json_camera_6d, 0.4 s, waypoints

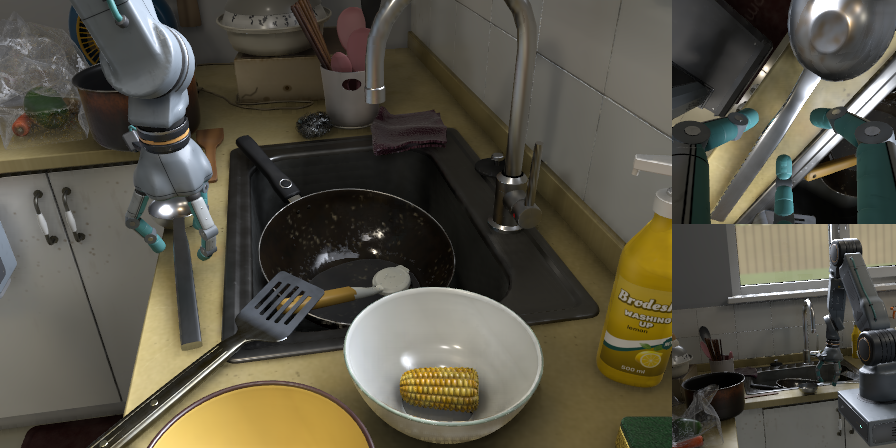R -202 19 811, 1 79 62, 96 -18 21, 58, tips 0 -37 146, 32 19 146, -32 19 146. Camera 612, -5 -85 -52
{"arm": {"position": [-0.202, 0.019, 0.811], "rotation": [-0.274, -0.592, 0.758, 0.962, -0.178, 0.209], "gripper": 0.058, "thumb": [0.000, -0.037, 0.146], "index": [0.032, 0.019, 0.146], "middle": [-0.032, 0.019, 0.146]}}

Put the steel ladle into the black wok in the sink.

{"arm": {"position": [-0.202, 0.019, 0.811], "rotation": [-0.274, -0.592, 0.758, 0.962, -0.177, 0.209], "gripper": 0.045, "thumb": [0.000, -0.029, 0.146], "index": [0.026, 0.016, 0.146], "middle": [-0.027, 0.016, 0.146]}}
